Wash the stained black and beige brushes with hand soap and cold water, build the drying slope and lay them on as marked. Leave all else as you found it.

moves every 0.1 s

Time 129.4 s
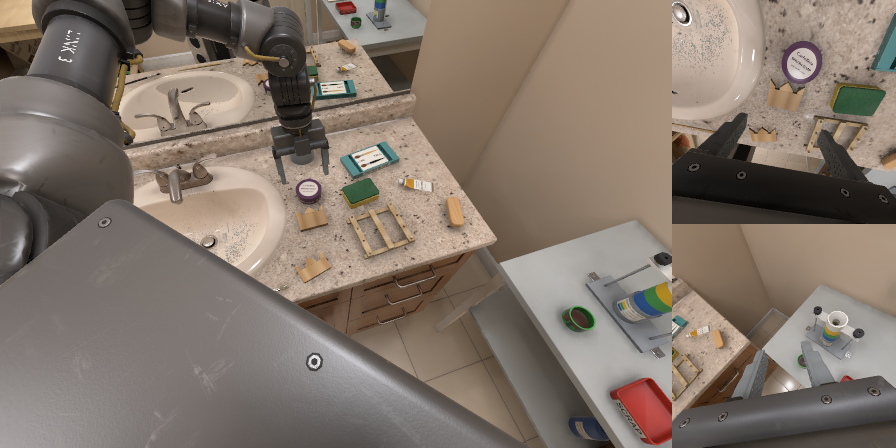C557 R633594290527571566593500463045e650544195 L477637370506598480595501530094e423536363 E531557

L499552500e506537505
L499543500501500499500e505527503
L499532500e504519502
L500517500
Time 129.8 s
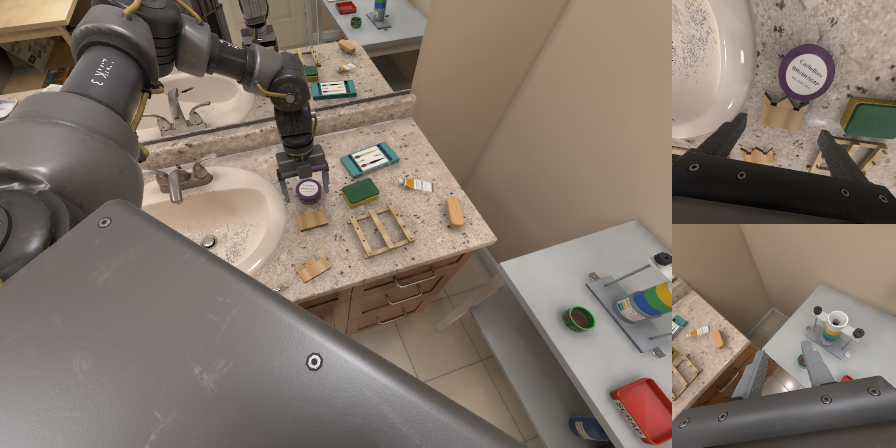C557 R633594290527571566593500463045e650544195 L477653370506598480595500530094e426548364 E531557

L500505499
hold
hold
hold
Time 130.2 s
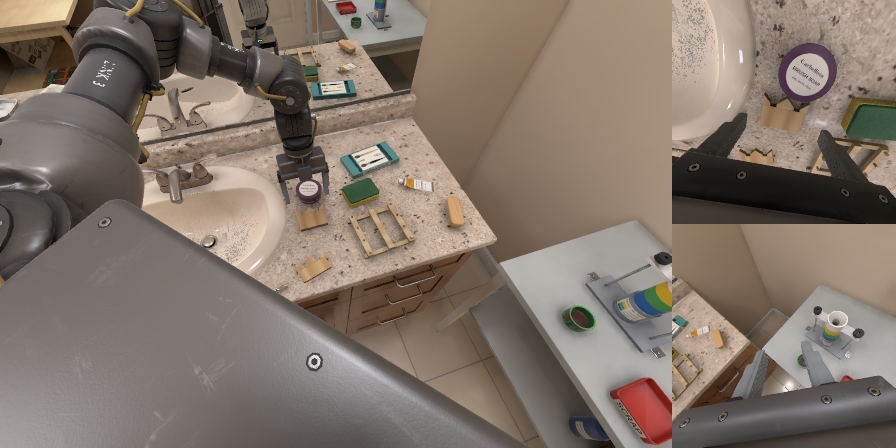C557 R633594291527570566593500463045e650544196 L477653370506598480595500530094e426549364 E531557

hold
L500507499496500499500
L501515497492500498500
L502524494487500496500
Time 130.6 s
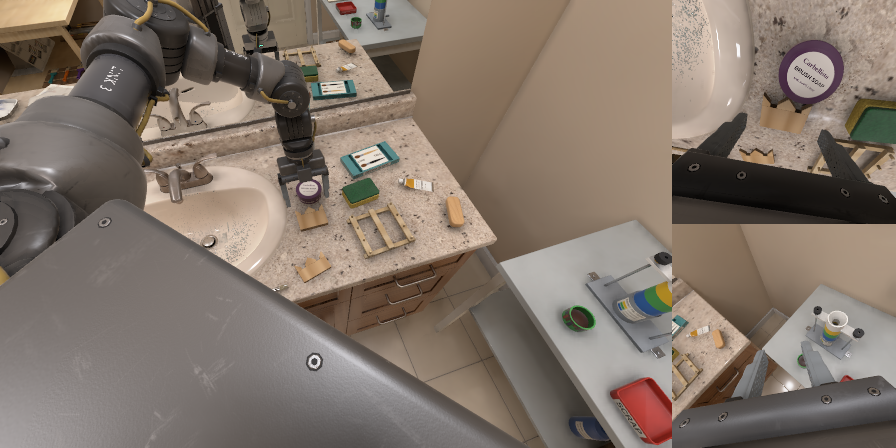C557 R633594291527570566593500463045e650544196 L477656370508597475595500530094e427552364 E531557

L503529493485500495500
L501529495489500496500
L501524497494500498500
L500517498
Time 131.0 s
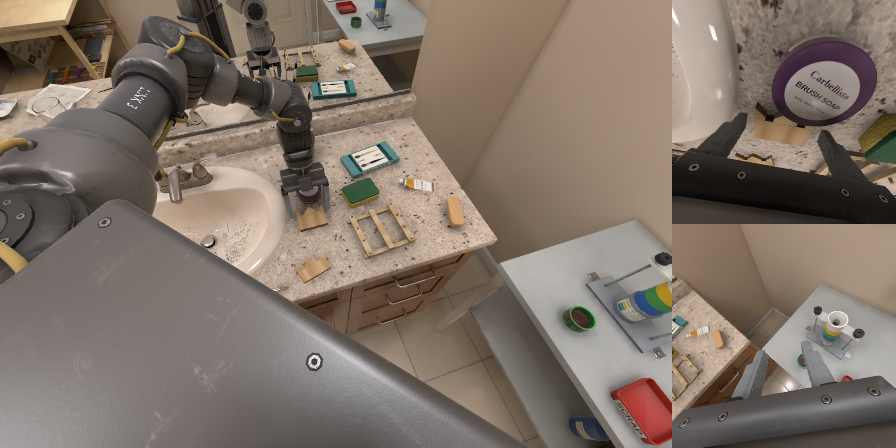C557 R633594290527571566593500463045e650544195 L478668367513591460595500530094e432562364 E531557

L500512499
L500506500
hold
hold
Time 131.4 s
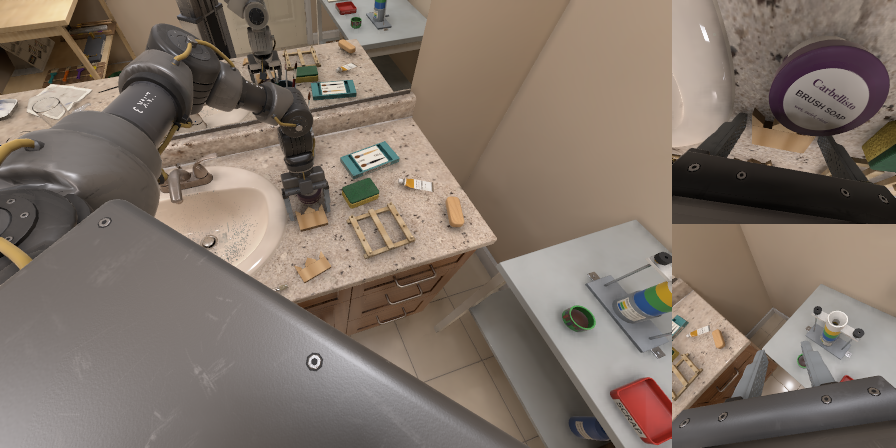C557 R633594291527570566593500463045e650544196 L478670367513591460595500530094e434564364 E531557

L500500500500499500460
L500500500500499500460
L500500500500500500460
L500500500500500500460
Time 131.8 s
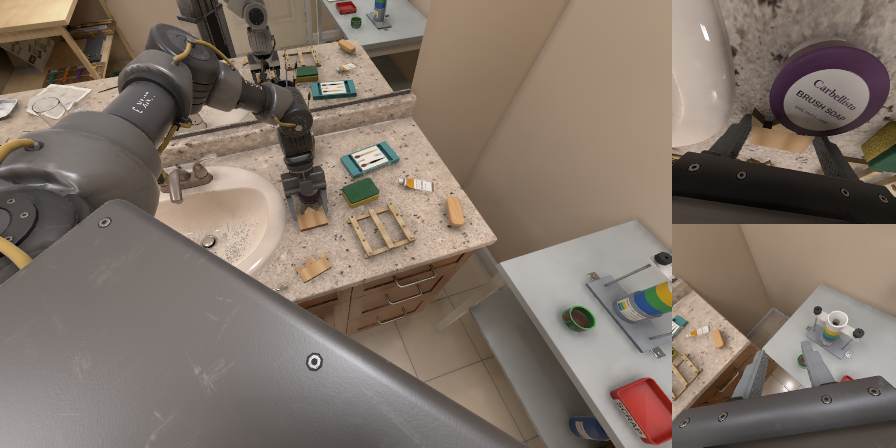C557 R633594290527570566593500463045e650544196 L478670367513591460595500531079e434564364 E531557

L500500500500500500490
L500500500500500500490
L499500500500500500490
hold
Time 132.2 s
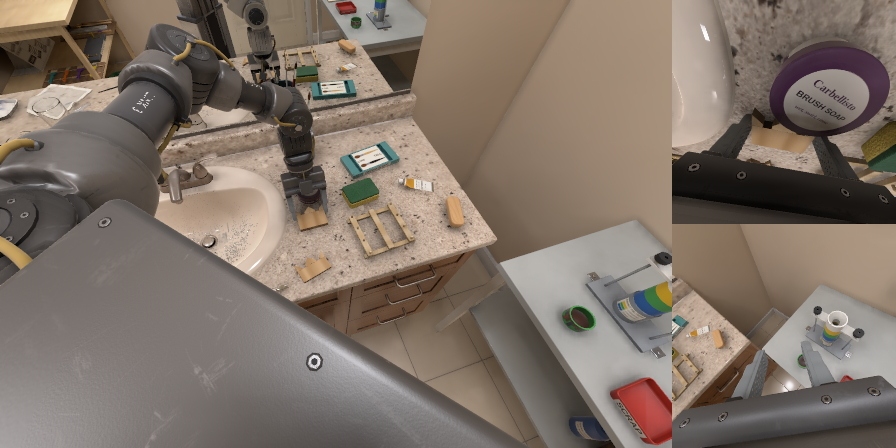C557 R633594290527570566593500463045e650544196 L478670367513591460595500531079e433564364 E531557

hold
hold
L500497500
L500490500
